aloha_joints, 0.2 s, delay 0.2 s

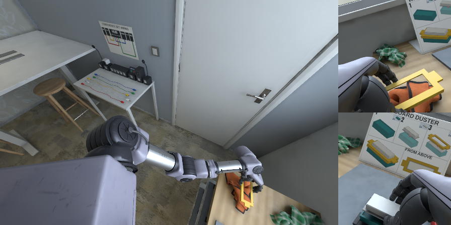R joints -24 -1 117 -10 -51 45, 374 -277 81, 22 28 -94, 81 -58 2, 30, tips 15 24 125, 22 69 125, 5 69 126, -11 41 64, -27 38 58. L joints 33 -8 62 27 -71 -25, 614 76 109, -18 -30 -94, -85 53 0, 52, tips 15 -13 124, 24 -80 125, 5 -80 125, -12 -43 56, -28 -40 50. Torso joints 524. Base. Camera 169 74 870, 8 61 -79, 99 -13 0
[0.582, -0.144, 1.089, 0.477, -1.245, -0.439, 0.54, 0.015, -0.013, 0.124, 0.024, -0.080, 0.125, 0.005, -0.080, 0.125, -0.012, -0.043, 0.056, -0.028, -0.040, 0.050, -0.415, -0.013, 2.040, -0.176, -0.894, 0.789, 0.31, 0.015, 0.024, 0.125, 0.022, 0.069, 0.125, 0.005, 0.069, 0.126, -0.011, 0.041, 0.064, -0.027, 0.038, 0.058, 0.524, 0.000, 0.000, 0.000]

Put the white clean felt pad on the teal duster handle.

[0.582, -0.144, 1.089, 0.477, -1.245, -0.439, 0.39, 0.022, -0.060, 0.108, 0.022, -0.055, 0.119, 0.005, -0.056, 0.118, -0.012, -0.043, 0.056, -0.027, -0.040, 0.051, -0.376, 0.028, 1.994, -0.105, -0.958, 0.797, 0.29, 0.016, 0.025, 0.125, 0.022, 0.069, 0.125, 0.005, 0.068, 0.126, -0.011, 0.041, 0.064, -0.027, 0.038, 0.057, 0.524, 0.000, 0.000, 0.000]
